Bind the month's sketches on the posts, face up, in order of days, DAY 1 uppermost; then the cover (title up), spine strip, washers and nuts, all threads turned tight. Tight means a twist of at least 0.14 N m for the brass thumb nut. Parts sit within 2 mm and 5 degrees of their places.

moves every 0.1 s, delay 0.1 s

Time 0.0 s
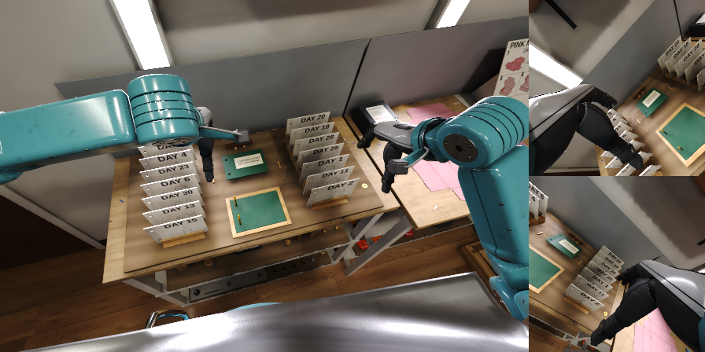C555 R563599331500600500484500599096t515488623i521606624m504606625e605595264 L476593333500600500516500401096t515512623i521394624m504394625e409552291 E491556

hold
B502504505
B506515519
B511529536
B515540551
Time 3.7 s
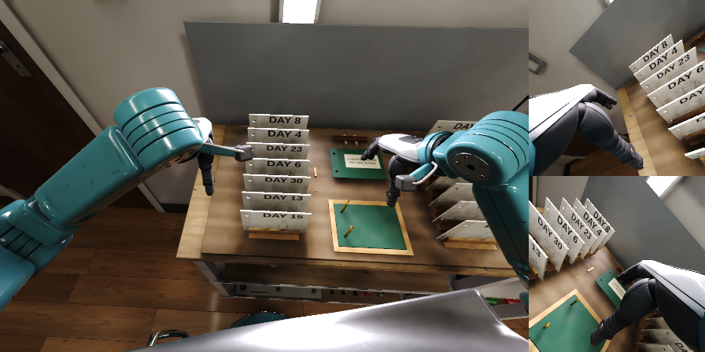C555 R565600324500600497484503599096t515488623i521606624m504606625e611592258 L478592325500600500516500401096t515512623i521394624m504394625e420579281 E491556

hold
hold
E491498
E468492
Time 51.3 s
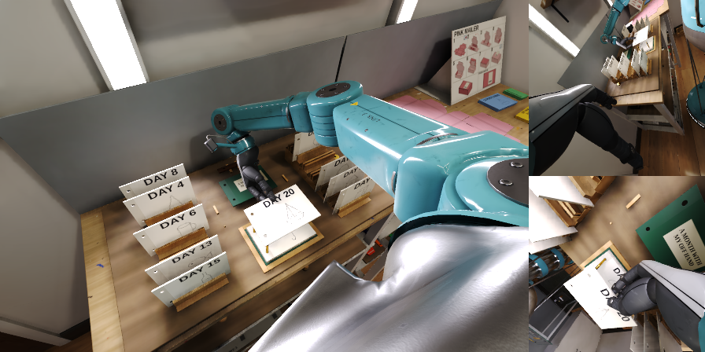C547 R509615342564509424494600507000t516543623i522556625m503555625e537557345 L393580233500600500469500405096t515512623i521394624m504394625e404532143 E458548

R500505500501499500500
R500509500501498501500
R500511499502497501500
R501510499
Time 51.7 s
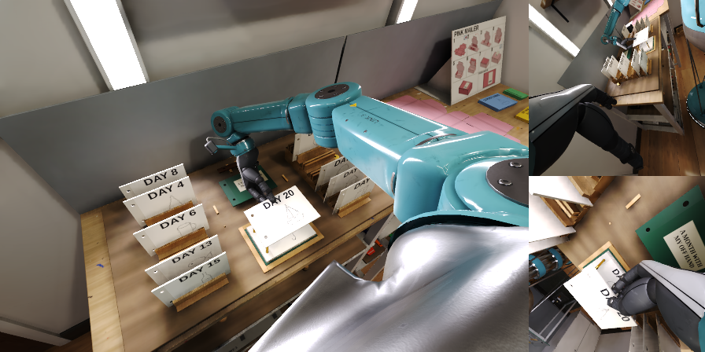C547 R510617342565510425493599508000t516543623i522556625m503555625e536558345 L393580233500600500469500405096t515512623i521394624m504394625e404532143 E458548

R500508500
R500507500
R500507500
R500507500501500499500
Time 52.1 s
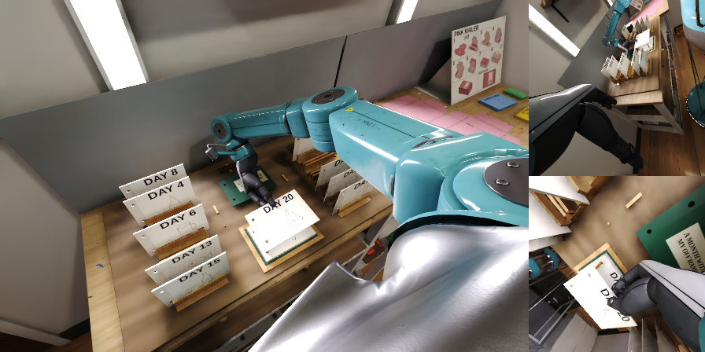C547 R510621342566512426493599509000t516543623i522556625m503555625e535559344 L393580233500600500469500405096t515512623i521394624m504394625e404532143 E458548

R500507500503499499500e496499500
R499508499506499497500e497497500
R499508499508499496500
R499507499507500496500
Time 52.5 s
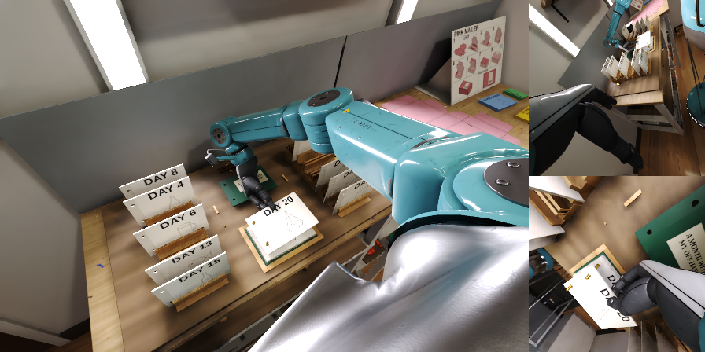C547 R510624342567513427495599513000t516543623i522556625m503555625e534560343 L393580233500600500469500405096t515512623i521394624m504394625e404532143 E458548

R499504499505500497500
hold
R500501500
hold
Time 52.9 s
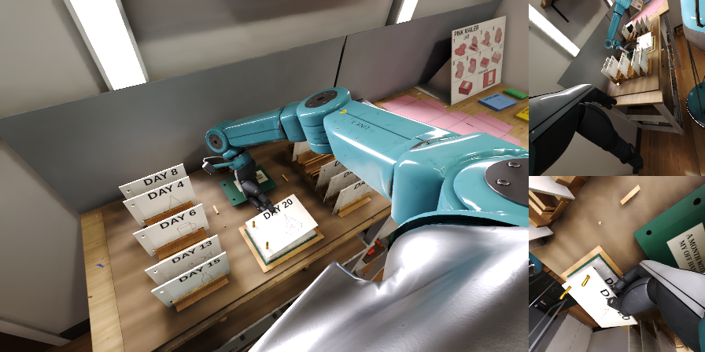C547 R509626342568516428499598521000t516543623i522555625m503555625e533560343 L393580233500600500469500405096t515512623i521394624m504394625e404532143 E458548

hold
R500500500503500502500t501512495i499493497m500496498
R501501500506500504500t500504498i500498499m500499499
R502501500509500508500t500499500i500501500m500501500
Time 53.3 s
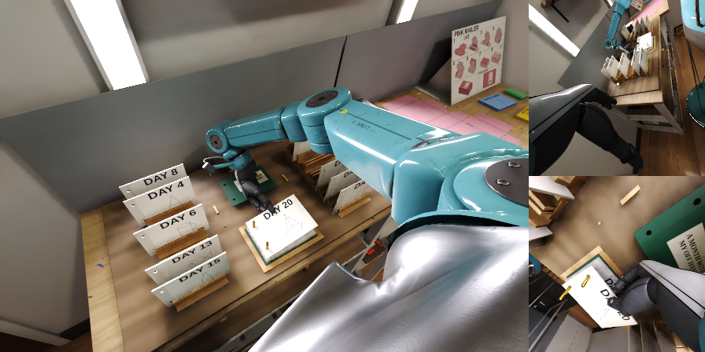C547 R509626342568518429498597523000t516543623i522555625m503555625e534559344 L393580233500600500469500405096t515512623i521394624m504394625e404532143 E458548

R502502499512501511500t500499500i500501500m500501500
R502502498513501512500t500498500i500502500m500501500
R502501498513500513500t500498500i500503500m500502500
R501501498514500513500t500497500i500503500m500503499
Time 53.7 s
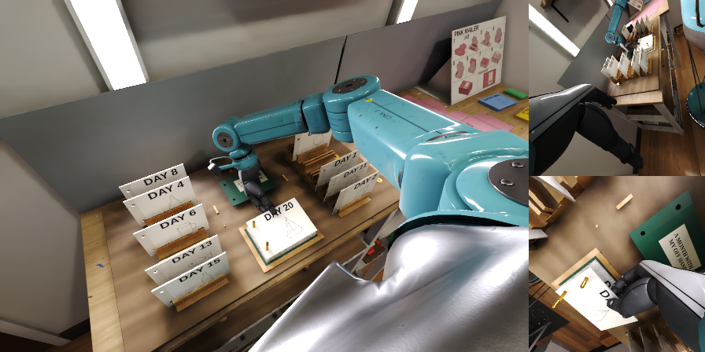C547 R510628341563539433484591538002t516540623i522557625m503558625e546555347 L393580233500600500469500405096t515512623i521394624m504394625e404532143 E458548

R502501500514500512500i500501500
R504501508512499511500
R506498517510499509500e520490500
R506490524508500505500
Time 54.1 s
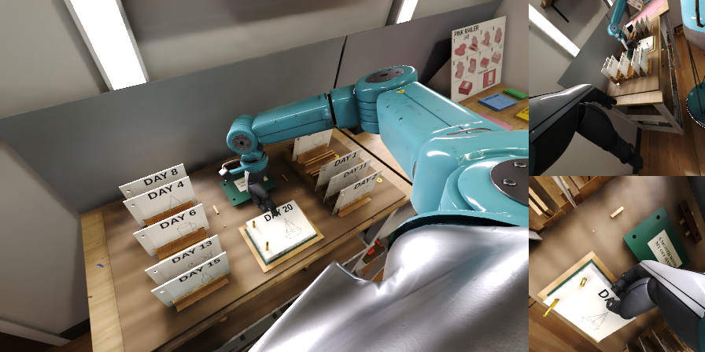C547 R511629343555562444468577555007t516538623i522559625m503561624e559551347 L393580233500600500469500405096t515512623i521394624m504394625e404532143 E458548

R505479526508500502500
R504466522510500499500t500498501i500501501m501500501
R505457518513501497500t500496501
R509456525515500498500t500496501i499502500m501501501
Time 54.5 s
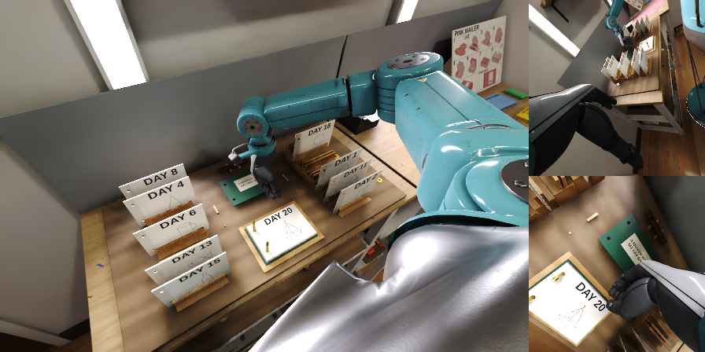C547 R513621353552572453465568565008t516537623i522559625m503561624e564545347 L393580233500600500469500405096t515512623i521394624m504394625e404532142 E458548

R514460536515499499500
R517463543515499500500t500498500i499501500
R518465546514499501500e515485496
R521469545514498503500t500499500
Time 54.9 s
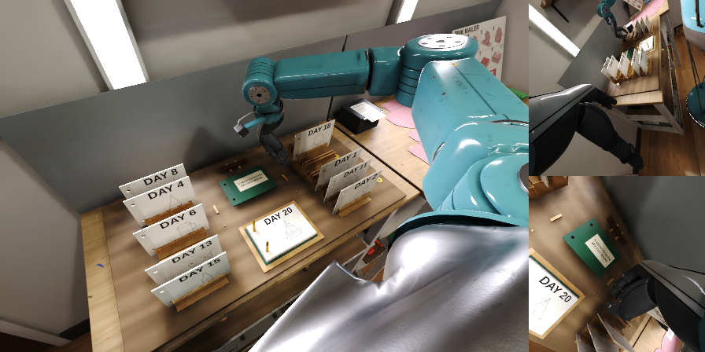C547 R518603368553580470465552578013t515533624i521561625m504561625e571538346 L393580233500600500469500405096t515512623i521394624m504394625e404532142 E458548

R525474542514498506500
R533485538513497513500
R540497534513496518500
R540507528512496520500
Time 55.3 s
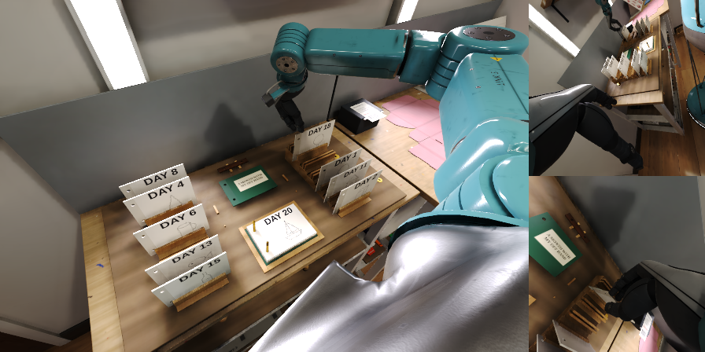C547 R529593387544589489459531586014t515533624i521561626m504562625e584535341 L393580233500600500469500405096t515512623i521394624m504394625e404532142 E458548

R534514522511496519500
R522520514510497514500
R512523507507498509500
R504519502503499505500
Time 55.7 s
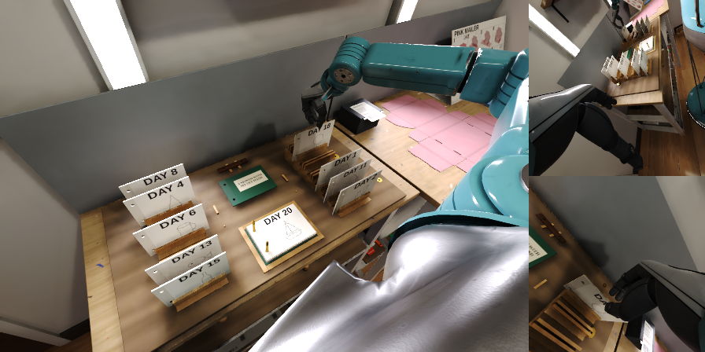C547 R542598398519598506449505586014t515532624i521561626m504562625e601537329 L393580233500600500469500405096t515512623i521394624m504394625e404532143 E458548

R501512500501500502500
R500506500
hold
hold
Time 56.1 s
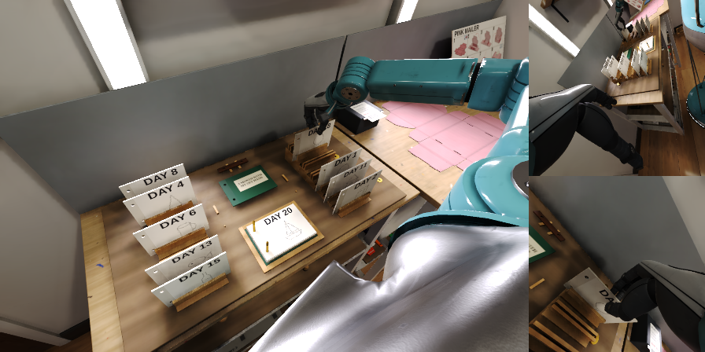C547 R543604398515598509449500586014t515532624i521561626m504562625e602537328 L393580233500600500469500405096t515512623i521394624m504394625e404532142 E458548

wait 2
Rt501508499i500496500m500494499
hold
Rt501509499i500495500m500494499
Rt501507499i500494499m500495499
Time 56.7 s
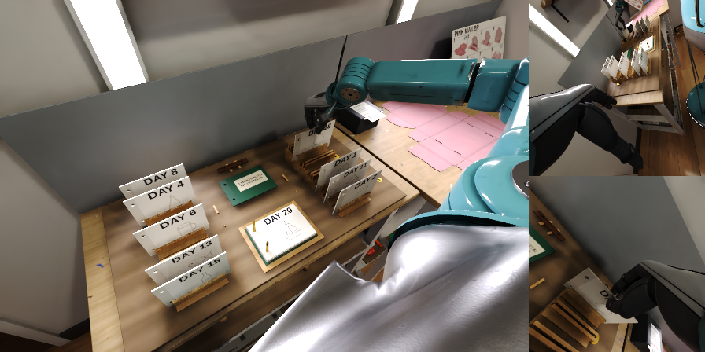C547 R543604398515598509449500586003t516539623i521558626m504557625e602537328 L393580233500600500469500405096t515512623i521394624m504394625e404532143 E458548

Rt500508499i500494499m500495499
Rt500510498i500494498m500493498
Rt500512497i499493497m501492497
Rt501515494i499492497m501491495
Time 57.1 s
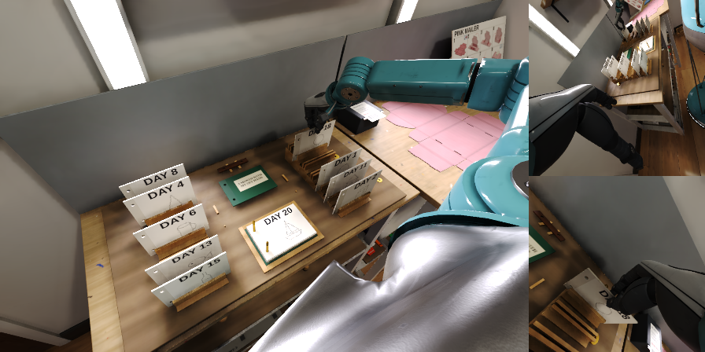C547 R543604399515598509449500586000t516541624i521555625m504554625e602537328 L393580233500600500469500405096t515512623i521394624m504394625e404532143 E458548

Rt501516493i499491496
Rt500515493
R500500500
hold
R500499500
R500494500
R499486501
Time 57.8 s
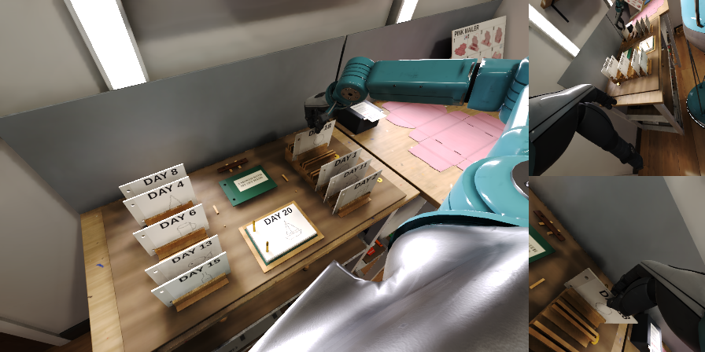C547 R543604398515598509449500586000t516541624i521554625m505554624e602537328 L393580233500600500469500405096t515512623i521394624m504394625e404532142 E458548

R496474502497500499500
R493463502494501496500
R488453501490501493500
R484451498486500491500
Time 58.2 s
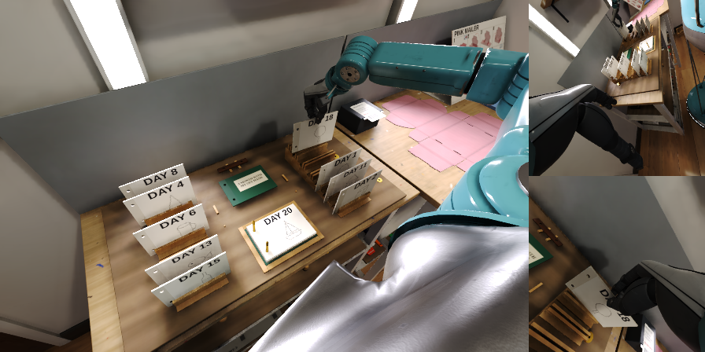C547 R541594399517598505449505586000t516541624i521555625m505553624e601536329 L393580233500600500469500405096t515512623i521394624m504394625e404532143 E458548

R479463487483499491500e469489524
R475480475482500490500e469488521
R473497464482500489500
R471509456481500488500
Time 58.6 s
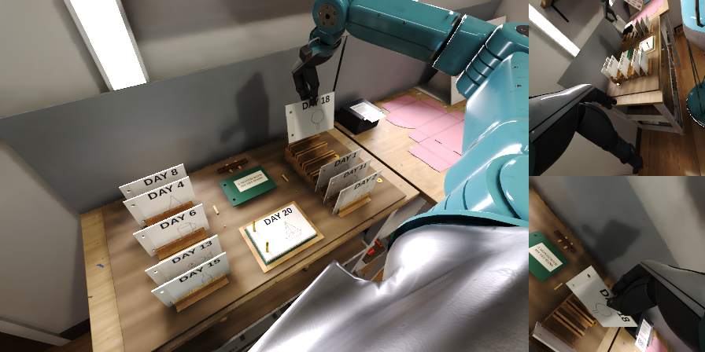C547 R534578393530594482451531582000t516542624i521555625m505553624e589533338 L393580233500600500469500405096t515512623i521394624m504394625e404532143 E458548

R470515452481500488500
R470516452481500488500
R471518453480500489500
R474522456480500489500
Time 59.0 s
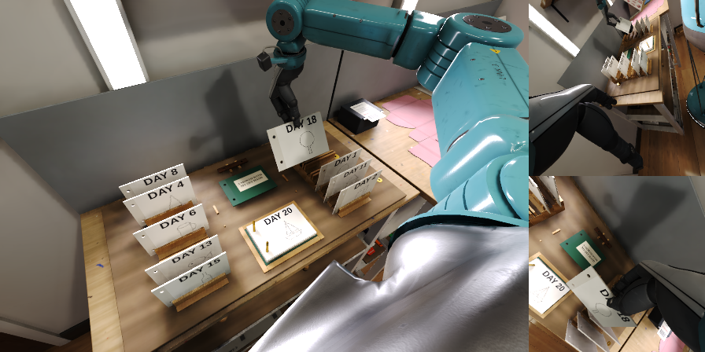C547 R522583372546579458459560569000t516542624i521555625m505553624e575532345 L393580233500600500469500405096t515512623i521394624m504394625e404532143 E458548

R480531463479500488500e465510508
R486538468478500488500
R488542471477500488500
R490544472478500488500
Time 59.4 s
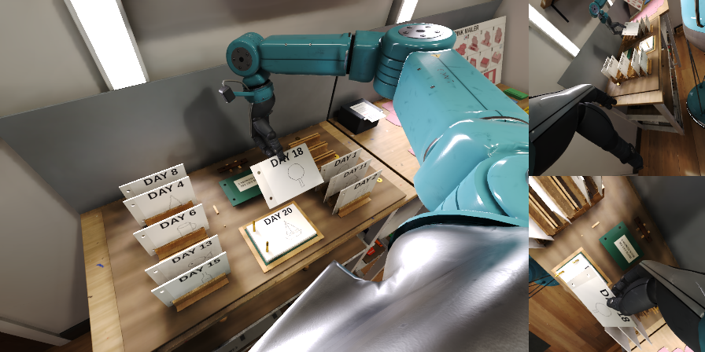C547 R513594354558553438472585546000t516542624i521555625m505553624e559537349 L393580233500600500469500405096t515512623i521394624m504394625e404532143 E458548

R492541476479500489500
R494536482482501489500
R496526490487500491500
R499515496492500494500
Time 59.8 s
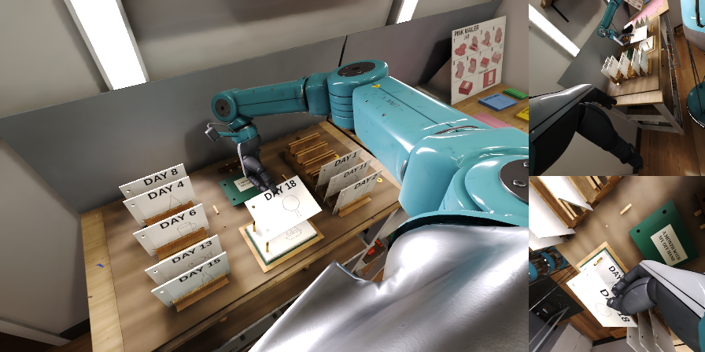C547 R510611343564520426489598516000t516542624i521555625m505553624e542551347 L393580233500600500469500405096t515512623i521394624m504394625e404532143 E458548

R500506499
R500502500
hold
hold
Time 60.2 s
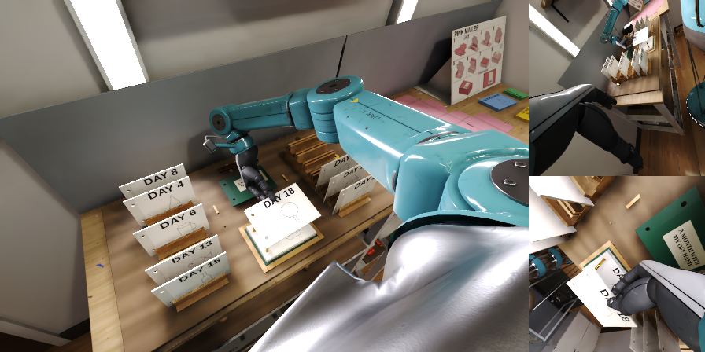C547 R509614342565511425494599509000t516542624i521555625m505553624e537555345 L393580233500600500469500405096t515512623i521394624m504394625e404532143 E458548

R500500500500500500500
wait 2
R500502500
R500505500499500499500
R501508500
R501510500
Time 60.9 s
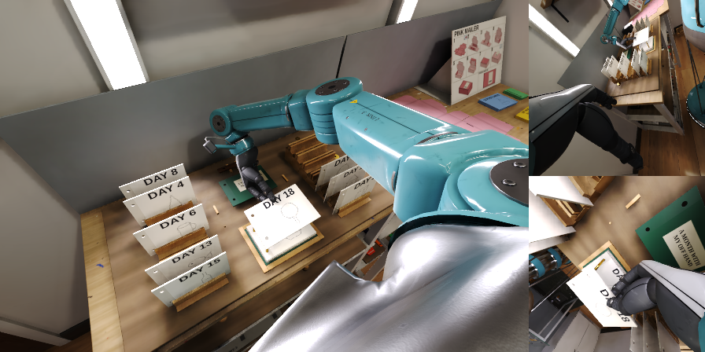C547 R509615342565510425495599509000t516542624i521555625m505553624e536556345 L393580233500600500469500405096t515512623i521394624m504394625e404532143 E458548

R500509500499500500500
R500507500
R500506500
R500506500
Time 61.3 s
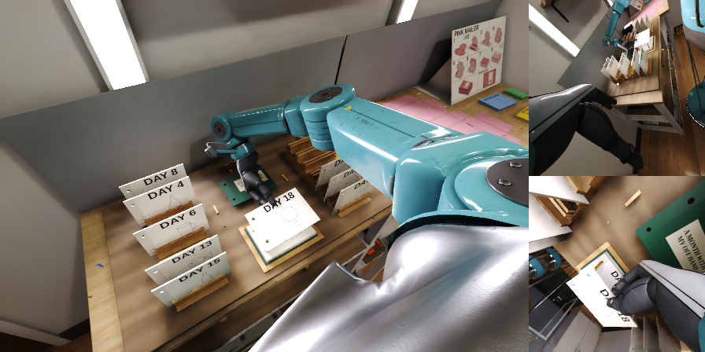C547 R510619342565509424495600507000t516542624i521555625m505553624e534559344 L393580233500600500469500405096t515512623i521394624m504394625e404532143 E458548

R500506500
R500507500501500499500
R499509500502499496500
R499510500504499494500
